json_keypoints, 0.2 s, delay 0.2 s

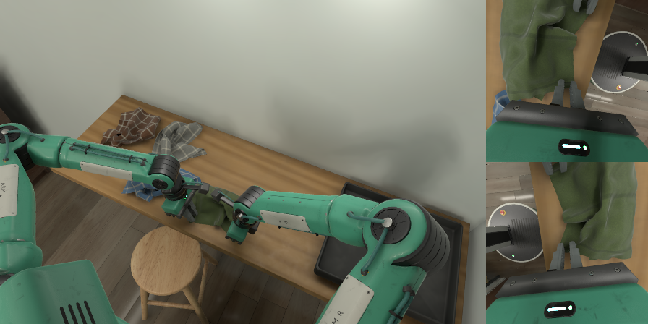R 496 14 20, -1 24 -97, 100 10 1, 12. L 488 156 20, 2 -25 -97, -100 -8 0, 12. Base. Camera 133 -191 927, 53 26 -80, 44 -90 0
{"right": {"points": [497.3, -15.4, 136.4, 480.4, 12.4, 19.8, 511.8, 15.4, 20.2]}, "left": {"points": [485.3, 185.7, 135.7, 472.1, 154.4, 19.4, 504.3, 156.9, 19.6]}, "base": [0.0, 0.0, 0.000]}

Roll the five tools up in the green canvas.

{"right": {"points": [499.4, -16.4, 131.0, 482.7, 11.5, 14.4, 514.1, 14.5, 14.9]}, "left": {"points": [486.1, 185.5, 130.3, 473.0, 154.2, 14.1, 505.2, 156.7, 14.2]}}
